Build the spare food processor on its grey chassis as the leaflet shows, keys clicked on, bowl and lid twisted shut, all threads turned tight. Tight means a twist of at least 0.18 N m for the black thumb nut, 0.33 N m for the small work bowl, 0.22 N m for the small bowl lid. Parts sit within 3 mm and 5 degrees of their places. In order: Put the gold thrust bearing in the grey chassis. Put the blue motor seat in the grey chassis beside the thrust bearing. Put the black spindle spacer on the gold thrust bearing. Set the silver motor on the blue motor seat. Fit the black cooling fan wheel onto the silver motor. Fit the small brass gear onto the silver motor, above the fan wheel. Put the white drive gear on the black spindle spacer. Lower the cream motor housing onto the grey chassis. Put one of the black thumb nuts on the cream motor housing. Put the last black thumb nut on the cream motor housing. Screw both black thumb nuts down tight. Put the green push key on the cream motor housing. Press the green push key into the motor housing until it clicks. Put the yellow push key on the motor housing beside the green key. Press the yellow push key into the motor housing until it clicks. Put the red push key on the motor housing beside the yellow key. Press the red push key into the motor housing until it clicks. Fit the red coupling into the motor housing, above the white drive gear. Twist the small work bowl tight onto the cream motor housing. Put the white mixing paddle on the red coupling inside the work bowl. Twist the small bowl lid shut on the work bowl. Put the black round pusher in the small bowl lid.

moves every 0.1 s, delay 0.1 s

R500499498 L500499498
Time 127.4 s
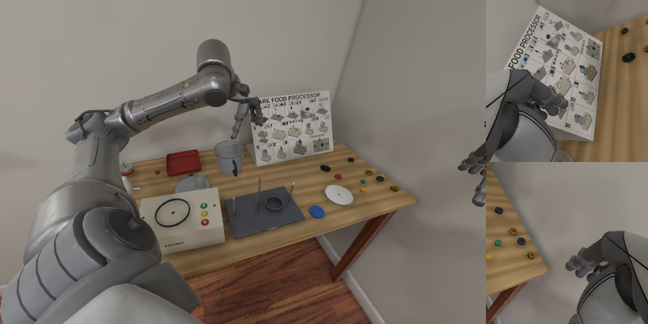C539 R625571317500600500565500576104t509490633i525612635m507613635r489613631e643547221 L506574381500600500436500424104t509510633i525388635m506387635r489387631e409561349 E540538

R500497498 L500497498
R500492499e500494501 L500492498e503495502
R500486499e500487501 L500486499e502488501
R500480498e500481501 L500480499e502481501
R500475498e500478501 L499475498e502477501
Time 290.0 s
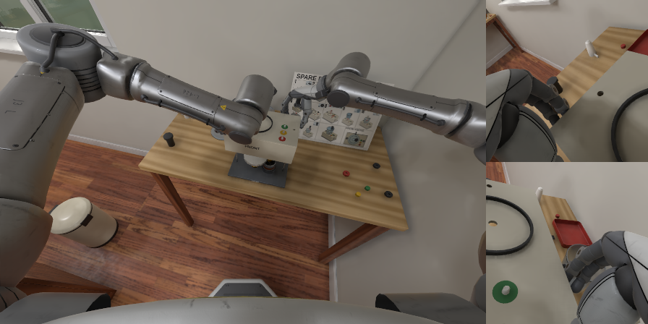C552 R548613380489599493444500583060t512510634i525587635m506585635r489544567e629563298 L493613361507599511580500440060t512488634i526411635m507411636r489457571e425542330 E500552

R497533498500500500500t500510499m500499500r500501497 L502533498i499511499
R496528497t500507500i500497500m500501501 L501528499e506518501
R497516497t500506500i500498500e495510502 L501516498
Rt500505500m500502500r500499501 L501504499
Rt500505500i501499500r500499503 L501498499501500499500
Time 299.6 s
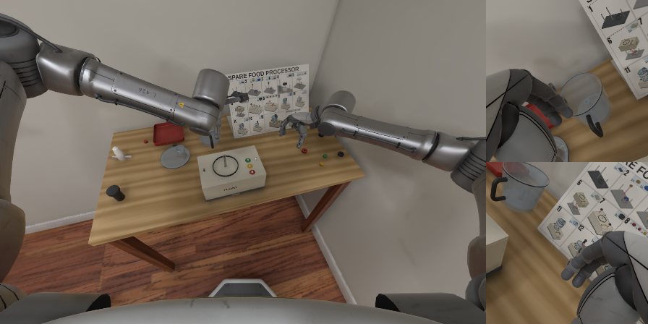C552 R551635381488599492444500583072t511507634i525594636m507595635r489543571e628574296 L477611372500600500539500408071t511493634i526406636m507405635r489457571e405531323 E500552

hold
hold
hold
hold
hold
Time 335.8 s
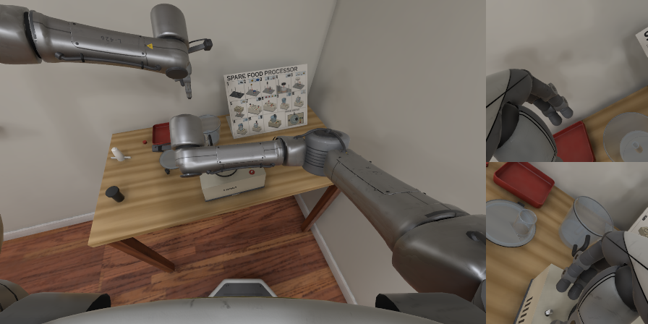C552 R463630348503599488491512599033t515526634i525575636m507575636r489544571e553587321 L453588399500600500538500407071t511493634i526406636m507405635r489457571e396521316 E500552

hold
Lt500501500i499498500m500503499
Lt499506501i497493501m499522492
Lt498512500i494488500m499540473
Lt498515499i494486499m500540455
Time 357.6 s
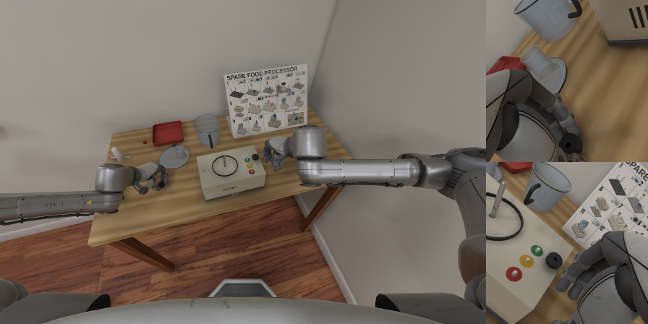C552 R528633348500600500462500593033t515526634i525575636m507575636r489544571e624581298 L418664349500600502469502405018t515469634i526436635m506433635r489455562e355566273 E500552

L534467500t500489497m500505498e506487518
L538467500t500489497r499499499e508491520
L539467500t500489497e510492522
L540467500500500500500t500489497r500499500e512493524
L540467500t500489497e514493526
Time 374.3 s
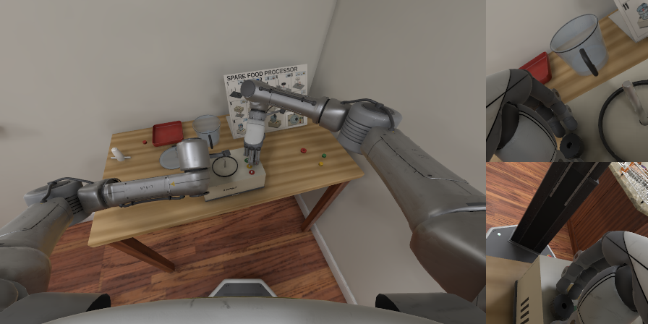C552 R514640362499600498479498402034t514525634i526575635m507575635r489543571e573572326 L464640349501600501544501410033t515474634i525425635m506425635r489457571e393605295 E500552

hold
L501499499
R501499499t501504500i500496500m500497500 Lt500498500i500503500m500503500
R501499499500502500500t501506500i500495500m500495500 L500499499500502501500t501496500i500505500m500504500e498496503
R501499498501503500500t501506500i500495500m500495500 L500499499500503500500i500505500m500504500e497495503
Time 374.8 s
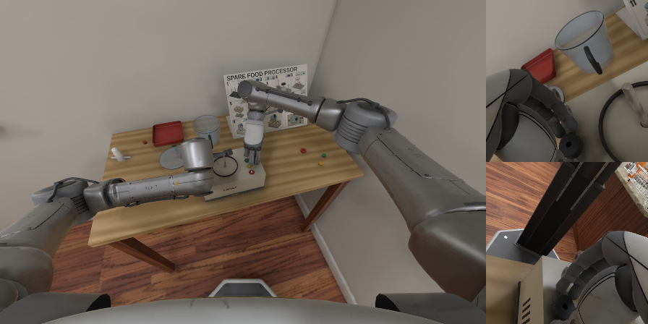C552 R514640363500600498479498402028t515529634i526572636m507573635r489543571e572572326 L464640349499600501543501410029t515472634i525428635m506427635r489457571e393604296 E500552

R501499498501503500500t500502500i500499500m500499500 L501499499500503500500t501497500i500504500m500504500e497496501
R501499498500503500500t501509498i499496499m500497499r500500499 Lt500497500
Rt502519494i499492497m500493497r500500497 L500499499500502500500
R501499499500514500500t502525492i498489497m499490496 L500499499500514500500t500494499i500503499m500502499r500500499
R500499498500534500500t502519493i499494498m499494497r500500497e530505493 L501499499500535500500t501484495i499508497m500506497r500500497
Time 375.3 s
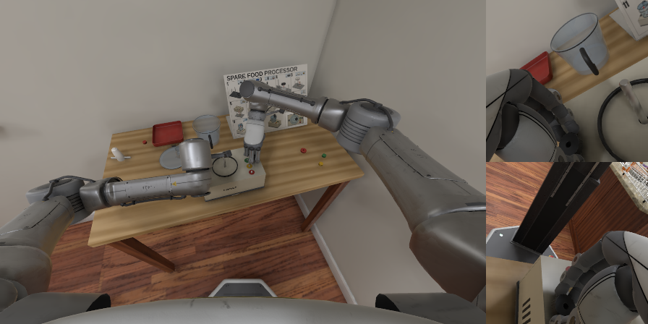C552 R514640363500600499468499405018t516533634i525567634m507568634r489543569e575573325 L464640349499600501533501406022t515470634i525432635m506431635r489457571e390602295 E500552

R500499497501549501500t502520493i499492498m499492497r500500497 L501499498501549500500t502476492i498512496m500510496
R500499497501553501500t501519494r500500497e554506483 L500498498501553499500t502477492r500500497e455456485
R500498498500554501500t502520494r500500497 L499498499500554499500t502477492m500511496r500500497
R500499499500555501500t501520494i499493498r500501497 L499498499499554499500t502478493r500500497
R501499499501552502500t501518494i499495498m500494498r500501497 L500498499499552498500t501481494i499508498m500510497r500500497
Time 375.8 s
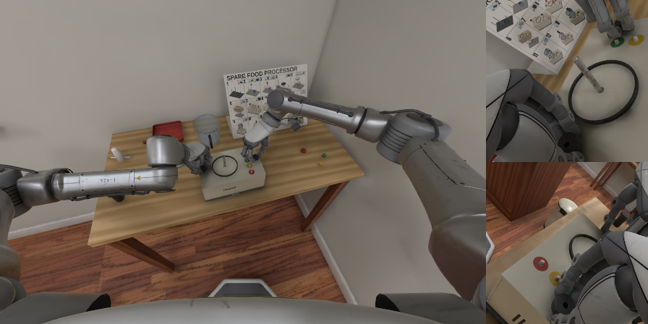C552 R514640363501600499404501472018t516533634i525566634m506568634r489543564e602574317 L465640349499600501442500419017t516467633i525435634m507432634r489457566e370579291 E500552

R501499498501548502500t501515496i499496499m500495499 L500499499500548498500t501483495i499507498m500509497r500499497
R500499498501545502500t500512497i499496499m501496499r500501498e522522478 L500499500500545498500t501485496i500505499m500507498r500499497
R499498498501540502500t500510497i499496499e512535477 L499499500499540499500t500488497i500503499m500505498r500499497
R500498499502538502500t500510497i499497499m500497498r500501499 L499498501499536500500t500491498i500502500m500504499
R499499499502538501500t500508498i499498499m500498499r500502499 L500499501500537500500t500494498i499501499m500503499r500499498e519492521
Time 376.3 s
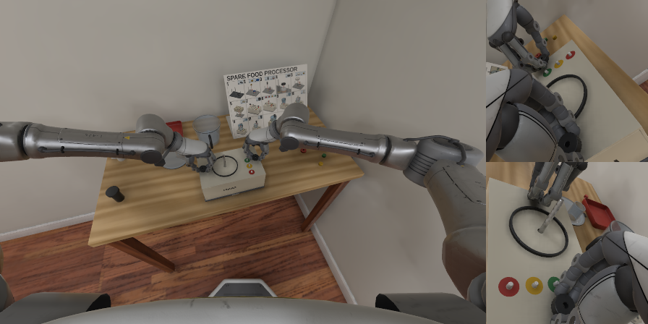C552 R514641363499600500413499550019t516533634i525567635m507569635r489545561e612586305 L464641349501600501401501485018t516467634i526435635m507432635r489455562e373552303 E500552

R499499499501543500500t500507498 L500499500500543500500t499495499
R499499500501549500500t500509498i500496499m500496499 L500498500499549500500t499497499i499501499m500502499r500499500
R499499500501552500500t500511497i499494499m500494498 L501498500498553500500t500494499i500503500m500504499
R500498500501550499500t500513497 L502498499499550500500t500489497i499506499m500507498
R500498499501532499500t500513496i499495499m500494498 L502498499499532500500t500486496i499507498m499508497
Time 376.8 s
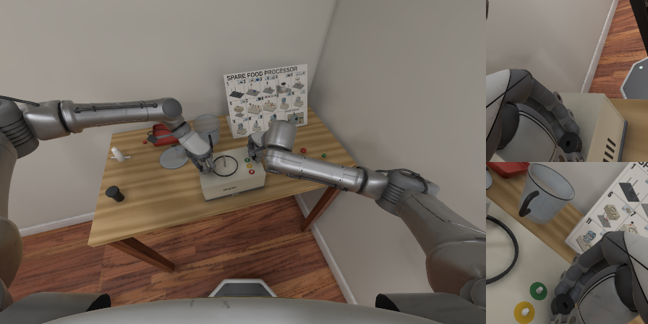C552 R514640363499600500482499598019t516532634i525566635m507568634r489547560e598607300 L464640349502600500425501566019t516468634i525434635m507431635r489454561e387560313 E500552

Rt500512497i500496499m500496499 Lt500488496i499505498m499506497r500499499
R500498499501502499500t500509497i500498499m500497499 Lt500491498i499504499m500504498
Rt500507498m500498499 Lt500492498i500503499
Rt500505499i500499500m500498500 Lt500494498i500502499m500503499
R501498499500499500500t500502500i500499500m500499500e501495503 L502498499500499500500t500497500i500501500m500501500
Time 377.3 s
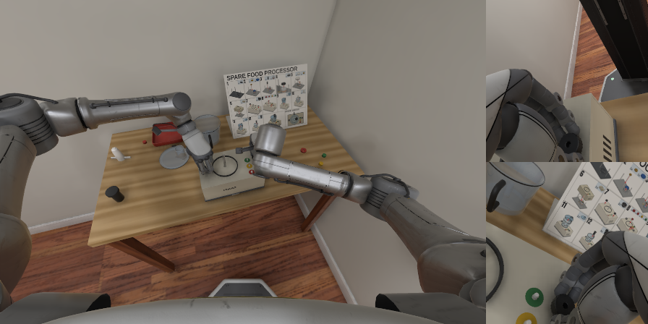C552 R514640363500600501492499600020t515532634i526567635m507569635r489547560e595609300 L464640349501600499432502574019t515468634i526435635m507432635r489453560e390561315 E500552

R501498499500494500500t500501500i500500501m500501500 L502498499500495500500t500499500i499500500m499500500
R500496499500476500500t500500499i500501500 L502496499500476500500t500500499i500499500m500499500e485494490
R501494499500457500500t500500499 L502494499500457500500t500500499e471487480
R502494498500449500500t500500499i500502500m500501500 L501495499501450500500t500501500i500499500m500498500e468485476
R502496498500450501500t500499500i500503500m500503500 L500497499501449500500t500502500i499498500m500497500e473483478
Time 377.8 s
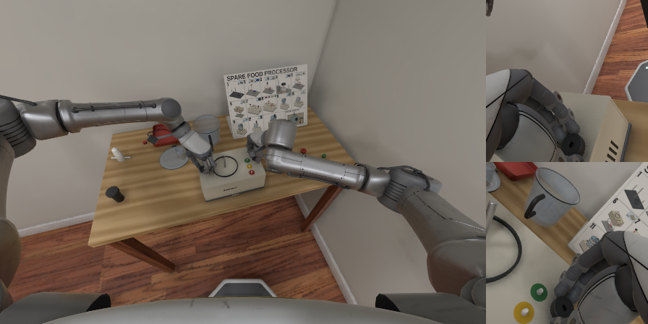C552 R514639363501600501442499582023t515530634i526568635m507570635r489547560e607597302 L464639349500600500404500530023t515471634i526432635m506431635r489453560e379556308 E500552

R501498499500455502500t499496500i500506500m500505500r500499503 L500498499501454499500t499503500i499496500m500496500
R501499500499460501500i500506500m500505500r500497506 L500499498501461498500t500502500e482504481
R502499500499463501500m500503500r500497507 L501499497501464498500
R501499499499461501500r500498507e490471519 L501500497501461499500i501497500m500498500r500502505
R501498499499457500500 L502500498501457499500i501497500r500503507
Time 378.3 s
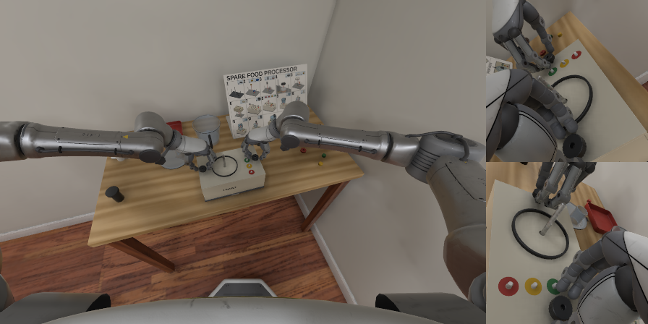C552 R514639363500600501402499519033t515526634i526575635m507575635r489543568e611577310 L464639349500600500411500455030t515473634i525428635m506426635r489454561e369560297 E500552

R501498499499453500500r500500503 L501500499501453499500t500501500r500503507
R500498498498450500500 L501500500502449500500i500498500r500501506
R500498498498447500500r500500501 L501499500502446501500
R500498498498445500500 L501499500501445501500
R500500499499445500500 L500501500501445501500r500500501e543545517
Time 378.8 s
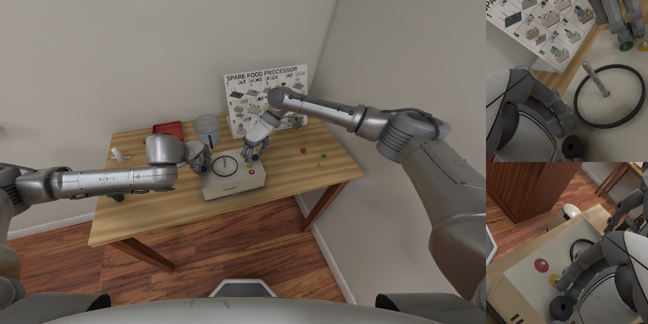C552 R514639363499600500427499432033t515526634i526575635m507575635r489543571e591574322 L464639350501600500485500401033t515474634i526425635m506425635r489457570e376589292 E500552

R500503499499445499500 L500504499501445501500
R501504498499455498500 L501504498501455502500
R500501497499477498500 L501502498500477503500
L502500498
R502499498500499499500
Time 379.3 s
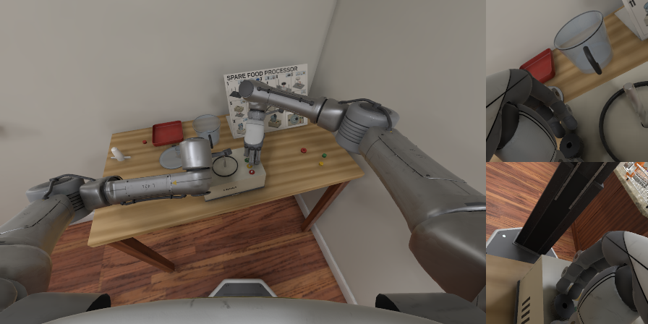C552 R514640362499600498479498402033t515526634i526575635m507575635r489543571e573572326 L464640350500600501544501410033t515474634i526425635m506425635r489457571e393603297 E500552

hold
R500499499
Rt500502500i500497500m500498500 Lt500498500i500502500m501502500
R500499498500501500500t501504500i500495500m500496500 L500499499501501500500t501497500i500504500m501504500
R501499498501503500500m500496500 L500499499501502500500
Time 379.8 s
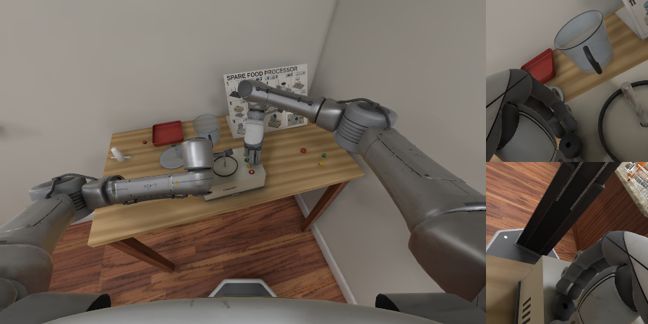C552 R514640362500600498479498402029t515527634i526572635m507574635r489543571e572572326 L464640350499600502543502410029t515472634i526426635m507427635r489457571e393603297 E500552

R501499498501503500500t501503500i500496500m500496500 L500499498500503500500t500497500i500504500m500504500e496495501
R501499499500503500500t500503500m500497500 L501499499500503500500t500502500i500501500m500500501e496494501
R501499499500503500500m500499500 L501499499500503500500t500493499i499503499m499503499
R501499498500512500500t501513497i499495498m499496498r500500498 L501500499500512500500t502481495i499508498m499508497r500500497
R501500498500532500500t502524492i498489496m499491496r500500497e529503494 L501500499500532500500t503468489i498514496m499515494
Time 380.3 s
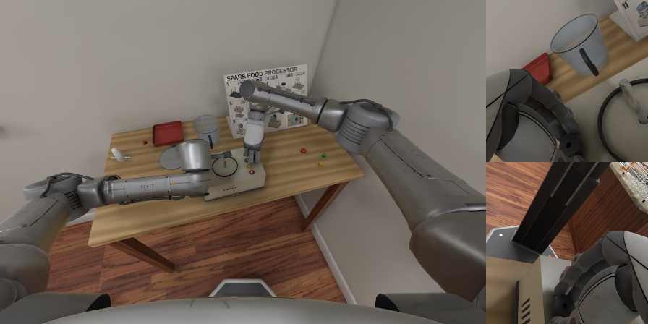C552 R514640363500600499469499405022t515531634i526568635m507569634r489543571e575573326 L465641349499600502534502406020t515469633i525432634m506432634r489457570e390600296 E500552

R501500498500547501500t502525491i498489496m499490496r500500497 L500499499500547500500t503467487i498514496m500514494r500500497
R501499498501553501500t502524492i498489497r500500497 L500498499500553499500t503467486m500513494r500500497e456457485
R501499498500554501500t502523493r500500497 L500498499500554499500t503470488m500512495r500500497
R501499498500554501500t502521493i499489497m500493498r500500497 L500498499500554499500t502474491i499511497m499510496r500500497
R501499498501553501500t501519494i499491497m500495498r500501497e543500478 L501499499500553499500t501479493i499509497m500509497r500499497e484445507
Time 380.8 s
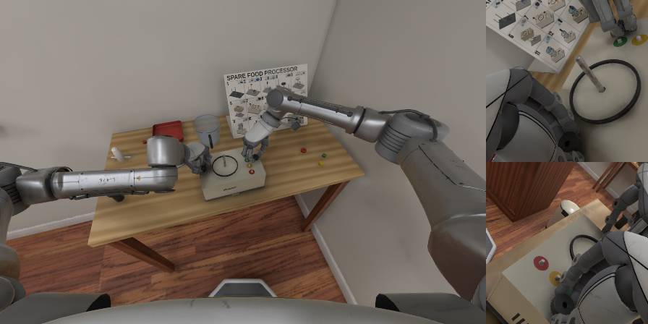C552 R514640363501600499405501470018t516533634i525567635m506566634r489543566e601575317 L464640349499600501443500418018t516467633i525433635m506433634r489457565e370578292 E500552

R501499498501549502500t500514496i499493498m500496499r500501497 L501499499500549498500t501484495i499506498m500506498r500499497
R500499497501545502500t500510497i499495498m500498499r500501497e524522477 L501499499499545498500t500489497i499503499m500504499r500499497
R500499497502540502500t500508498i499496499m500499500r500501497 L500499500499540499500t500492498i500502499m500503499r500499498
R500499498502536502500t500507498i500497499 L500499501500535500500t500493498i500502499m500502499e522461528
R500499498501535501500t500508498i499496499r500501499e497536483 L500498501500533500500t500489497i500503499m501503499r500498499e518492519
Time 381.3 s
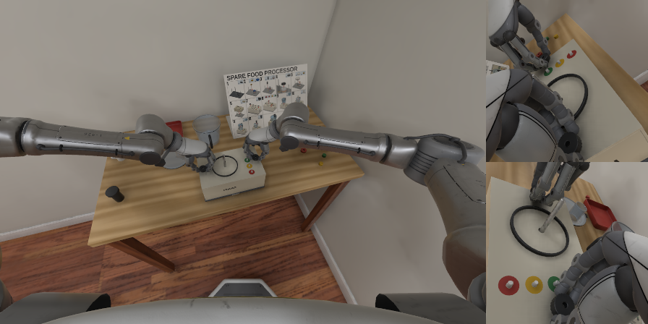C552 R514641363500600500412500547019t516532634i526568635m506567634r489545561e612585306 L464641349501600501401501483019t516468633i526432635m506433634r489455561e373550303 E500552

R499499498501540500500t500508498i499495499m500497499r500502499 L501498499499540500500t501485496i499507498m500505498e516522514
R498499499501548500500t500509497i499494498 L501498499499549500500t501482495i498509498m500507498
R499499499501553500500t500509497i499493498m500496498 L501498498499553500500t501483495
R500499499501553500500t500510498 L502498498499553500500t501484495
R500498499502536499500t500512497 L502498498499536501500t500486496i499507498m500506498
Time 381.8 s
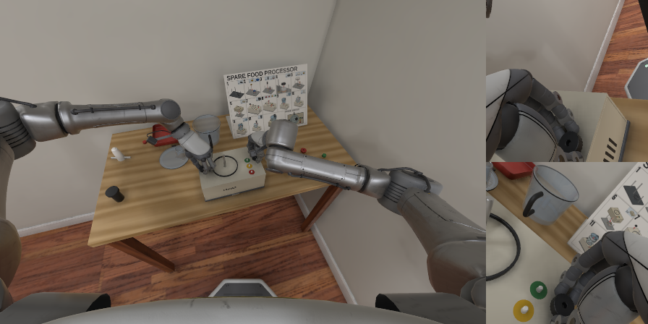C552 R514641363499600500479500598019t515531634i525567635m506566634r489547560e599606299 L464641349502600500423501564018t516467633i525433635m506433635r489453560e386560313 E500552

R500498498502515499500t500515496i499494498m500496499 L502498498499515501500t500488497i499505498m500504498
Rt500515496m500497499 Lt500490497
Rt500513497 Lt500491498i499504499m500502499
Rt500510498i499494499 Lt500492498i500503499
R500498499500499500500t500504499i500497499m500498499 Lt500497499i500501500m500501500
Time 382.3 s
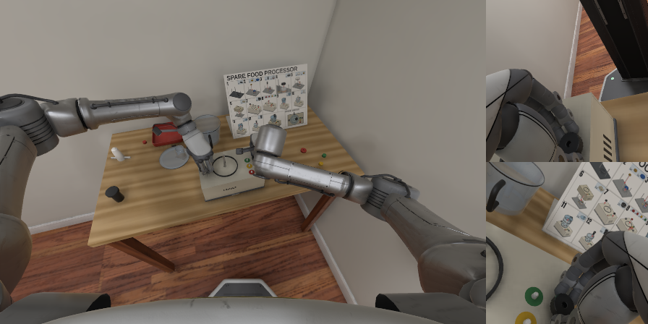C552 R514640363500600502492498600019t516532634i525567635m506567634r489547560e596609299 L464641349501600499432502574019t515468634i525433635m506433634r489453560e390561315 E500552

R500499499500497500500t500500499i500500499m500501500 L501498498500497500500t500499500i500500499m500499500
R500497499500480500500i500501500 L501496498500480500500t500501500i500499500e487494492
R500494499500460499500t500499500i500501500m500501500 L501494499500460500500m500499500e472488481
R500493498500450500500i500501500m500501500 L500494499500450500500i500498500m500499500
R501496498499449501500t500498500i500503500m500502500 L499497499501449500500t500501499i500497500m500497500
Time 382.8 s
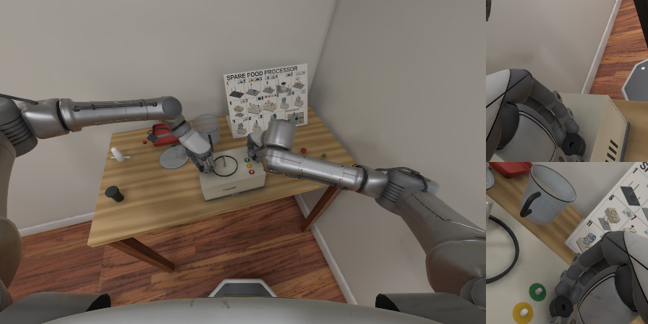C552 R513639363501600501446499584023t515529634i526569635m506569634r489547560e606599301 L464639349500600499406501533023t515471634i525431635m506432635r489453560e380556308 E500552

R502498499499453501500t499496500i500504500m500505500 L500499499501453500500t499503500i500496500m500495500
R502498500499459501500t500497500m500504500 L501499499501459499500e481499481
R502499500499462501500i500503500m500504500r500498504 L501499498501462498500i500498500m500496500r500501503
R502499499499460501500i500503500r500497507 L501500497501460498500i500498500r500502506
R501498499499456501500m500502500r500497508 L502499497501456499500i500498501r500503507
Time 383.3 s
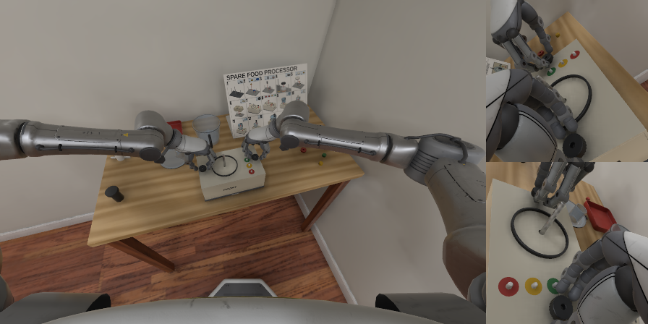C552 R514639363500600501402500520031t515526634i526574635m506574634r489545564e611578310 L464638349500600499410500456031t515474634i525427635m506426635r489454563e369560297 E500552

R501498499499452501500m500501501r500499506 L501499499502451500500m500499501r500502507
R500498499499448500500r500500504 L500500500502448500500
R500498499498446500500r500500503 L500500501502445500500i500499500r500500503
R500498498498446500500 L501499501502445500500
R500500498499445499500 L501500500502445501500
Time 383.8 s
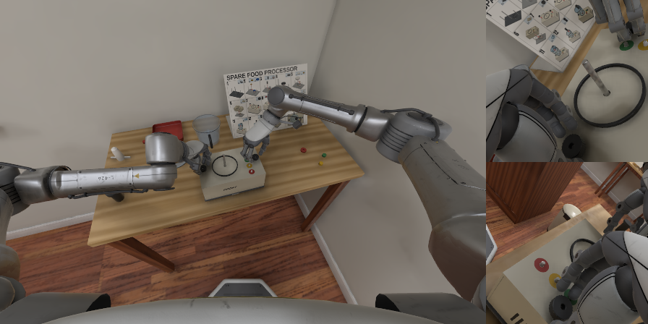C552 R514638363498600500427499432033t515526634i526575635m506575635r489544571e591574321 L464638350502600500485501401033t515474634i525425636m506425636r489456571e376589292 E500552

R501503498499445499500e436492518 L501504499501445502500e552544517
R501504498499455499500 L501505498500456502500e547533515
R500501498499476498500 L501502498500477502500e527517509
R501500498500493498500 L501500498501493502500
hold
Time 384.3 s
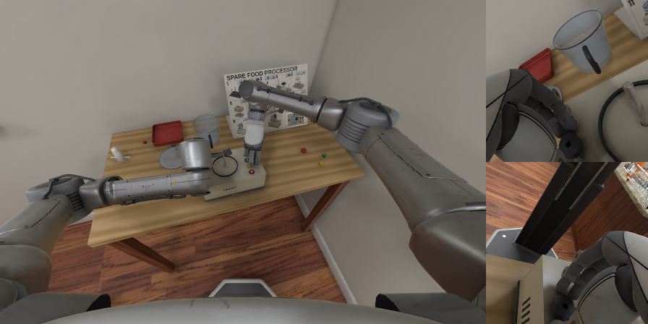C552 R514640362499600498480498402033t515526634i526575635m506575635r489544571e573572326 L464640349500600502544501410033t515474634i525424636m506425636r489456571e392603297 E500552

R501499498
hold
Rm500499500 Lt500499500i500502500m501502500
R501499498500501500500t501504501i500497501m500495500 L500499499500501500500t501495500i500505500m501505500
R501499498500502500500 L501499499500502500500i500505500m500506500
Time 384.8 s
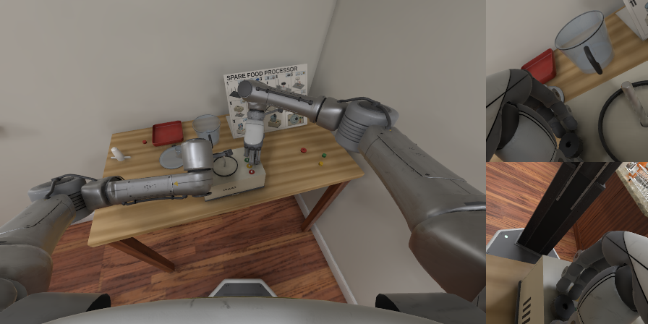C552 R514640362500600499479499402031t515527634i526575635m506574635r489544571e573572326 L464640350500600502544502410030t515472634i525426636m507427636r489456571e392603297 E500552

R501499498500503500500t501504500i500496500m500495500 L501499499500502500500t501496500i500505500
R501499499500503500500t500503499i500498499m500499499 L501499499500503500500t500498499i500502499m500501499
R501500499500503500500t501513496i499495498m500496498r500500498 L500499499500503500500t501488497i499505499m500504498r500500498
R501499498500505500500t502522493i499491497m500492496r500500497 L500499499500505500500t501482495i499507498m500507497r500500497
R500499498501521500500t503531488i498486496m500487495r500500497 L501499499500521500500t501482495i499507498m499507497r500500497
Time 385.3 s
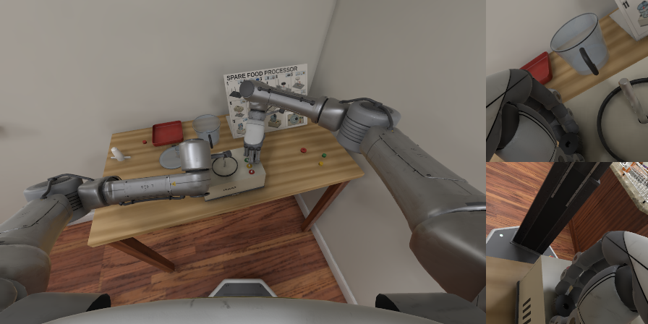C552 R514640363500600498473499404019t516532634i525567634m506568634r489544570e574572326 L464640349500600501538501407019t516468634i525433635m507432634r489456569e391602296 E500552

R500499497501541500500t504533486i498488496m499486494r500500497 L500498499500541500500t502479493i499507497m499508496r500500497e461467489
R500498497500551501500t503532487i498488496m499486494r500500497 L500498499500551500500t502477493i499508498m500510497r500500497
R500498498500554501500t503530488i499490497r500500497e552506481 L500498499500554499500t502478493r500500497
R500499498501555501500t502527490i499491497m500489495r500500497 L500498499500555499500t502479493i499507498m500509497r500499497
R500499498501554501500t502522492i499493498m500491497r500501497 L500499499500554499500t501483495i500505498m500507497r500499497e478447502
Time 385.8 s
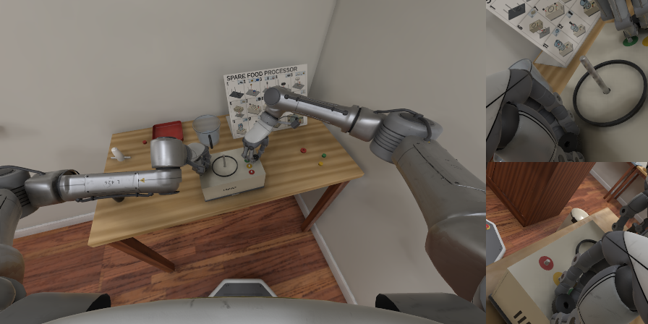C552 R514641363501600500408501461017t516533633i525566634m506567634r489544565e599575318 L465641349499600501452500412017t516467634i525435635m507433635r489456565e371582291 E500552

R500499499501550502500t501518495i499495499m500493498r500501497 L500499499500551498500t500488497i500502499m500505498r500499497
R500499498501546502500t501515496i499497499m501494498r500501497e527517478 L500499499499546498500t500491498i500501500m500504499r500499497
R500499498501543502500t500512496i499497499m501495498r500501498e518531476 L500498500499542498500t500493498i499500500m500503499
R500499499501539502500t500509498i499498500m500496499 L500498500500538499500t500494498r500499499
R499498499502536502500t500508498i500499500m500496499r500502499 L500498501500535500500t500495499m500502500e520474524
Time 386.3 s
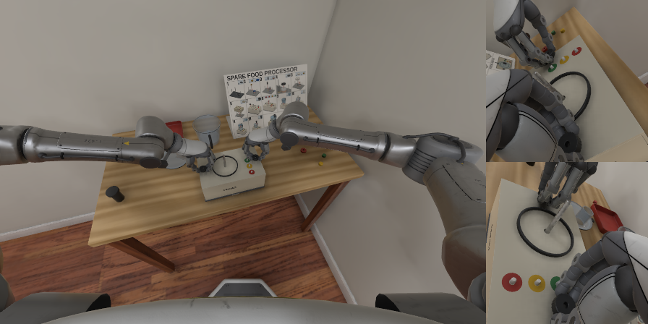C552 R514641363500600499409500542019t516533634i525567634m507569635r489545561e612584306 L464641349501600501403501478019t516468634i525433635m507432635r489454561e373552302 E500552

R499499499502538501500t500510497i500497499m500494498 L500499501500538500500t500494499i500501500m500503499r500500501e517512516
R499499499501545500500t500510497m500495498 L501498500499546500500t500489497i500504499m500505498e520530516
R499499500501552499500t500508498i499498499 L501498499499552500500t500488497m500506498
R499499500501554500500t500509498m499494498 L502499499498554500500t500489497r500499499
R500498499501544500500t500512497i499497500 L502498499498544500500t500491498
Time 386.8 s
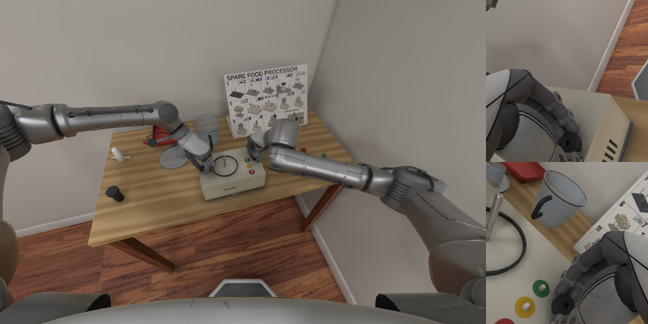C552 R514641363499600501472499596019t515532634i525567634m507568635r489547560e601606299 L464641349502600500419501559019t516467634i525433635m507432635r489454561e385561312 E500552

R501498499501523499500t501514496i500497499 L502498499499523500500t500492498e522503515
Rt501514496i500496499m500493498 L502498498t500492498i500502499m499504498
Rt501513497m500494498 L502498498500501501500t500493499i500501500m499504499
Rt500511497i499497499 Lt500494499r500500501
Rt500506499i500498500m500497499 Lt500496499m500502499
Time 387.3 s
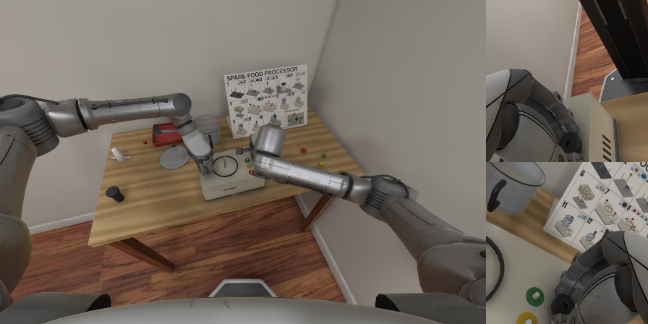C552 R514641363500600501492499600019t516532634i525567634m507568635r489547560e595610299 L464641349501600499433502574020t515469634i525433635m506432635r489453561e390561315 E500552

R501499499500499500500t500501500i500499500m500499500 L502499499500499500500t500499500m501500500r500500499
R501497499500488500500t500500499i500501500m500501500 L502498499500488500500t500500499i500499500m500499500r500500499
R501495499500467500500t500500499 L502495499500467501500m500499500
R501494498500452500500t500500499i500502500m500501500e539464507 L501493499500452500500t500500499i500498500m500499500e468487477
R501495498500449500500t500499500m500502500e536456511 L500495499501449500500t500501500m500498500
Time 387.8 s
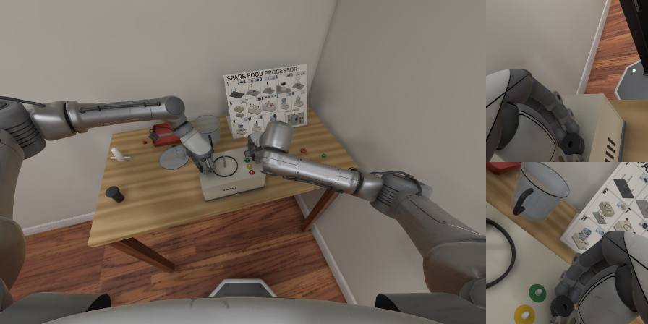C552 R514640363501600501452499588023t515530634i525568635m507569635r489547560e605601300 L464639349500600499408501540023t515470634i526432635m507431635r489453560e381558309 E500552

R501497498500451501500t499497500i500504500m500505500 L500498499501451500500t499504500i500496499m500495499
R501498499499456502500t499496500i500505500m500506500r500498505 L500499499501456499500t499505500i500495500m500495500r500502505e478495479
R502499500499461501500m500504500r500497507 L501499497501461498500t499503500i500495500m500496500e480515477
R501499500499461501500i500503501r500497507 L501500496501462498500i500497501r500501506
R501498499499457501500r500499506e485472521 L501500497501458499500r500501506
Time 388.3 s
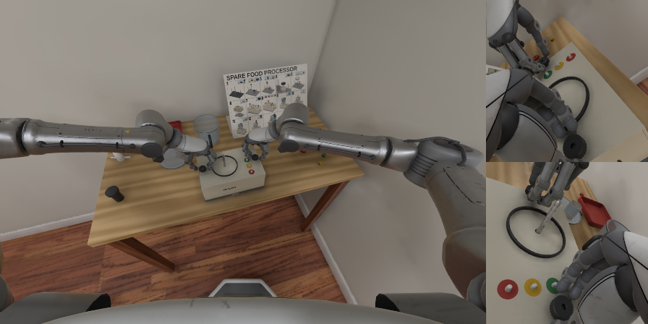C552 R514640363500600501403500526032t515526634i526574635m506575635r489544567e611579309 L464639349500600499408500462033t514475634i526426635m507425635r489455565e369560297 E500552

R501498499499454500500 L501501498502453500500i500499500r500501505
R500498499498450500500r500500503 L501500500502449500500r500501504
R500498499498447500500 L500499501502446500500
R500498498498445500500i500501500 L500500501502445500500
R500499498499445500500 L501500500502445501500e540547514
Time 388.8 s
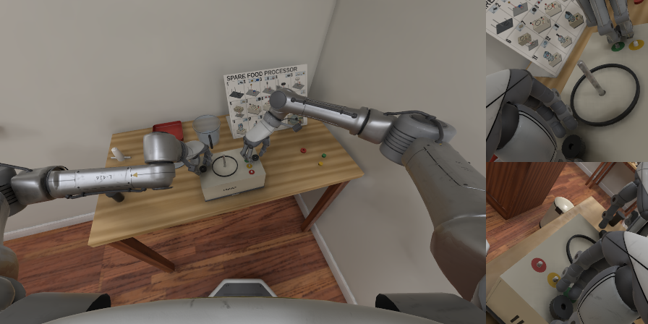C552 R514639363499600500422499438033t515526634i526575636m506575635r489544571e593574321 L464639350502600500477501403033t514475634i526425635m507425635r489457571e375588291 E500552

R500502498499445499500 L501502499501445501500
R501504498499449499500 L501505498500449502500
R500502498499468499500 L501504498500468502500
R500500498500488498500 L501501498500488503500
hold
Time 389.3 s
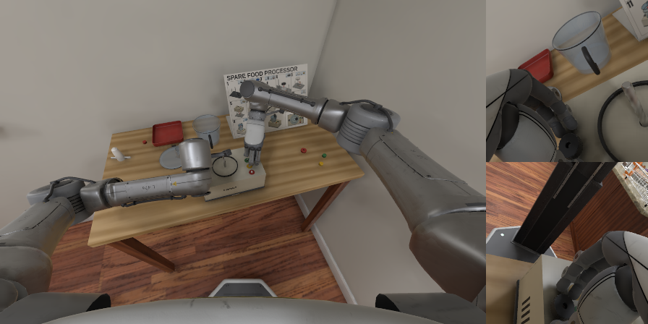C552 R514641362499600499479499402033t515526634i526576636m506575635r489544571e573573326 L464641349500600501544501410033t514475634i526425635m507425635r489457571e393604296 E500552

R501499498500499499500
hold
hold
hold
hold
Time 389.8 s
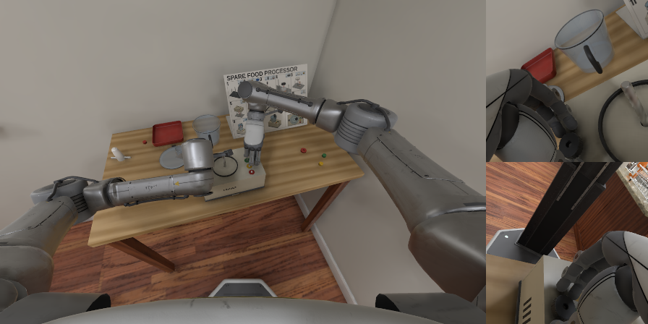C552 R514641362500600499480499402033t515526634i526576636m506575635r489544571e572573326 L464641350499600501544501410033t514475634i526425635m507425635r489457571e393604296 E500552

R501498498500502500500t500502501i500496500m500497500 L501498499500501500500t500497500i500502500m500503500
R501498498500503500500t501504501i500494500m500495500 L501498499500502500500t501496500i500504500m500505500
R501499499500502500500i500494500m500495500 L501499499500503500500t501496500e496495501
R501500499500502500500t500502500i500499500m500499500 L500499499501503500500t501496500i500504500m500504500e496495501
R500499498500503500500t501509498i499496499m500497499r500500499 L500499499501503500500i500503500e496496501
R500499498500507500500t502518494i499492497m500493497r500500497 L500499499500506500500i500501500
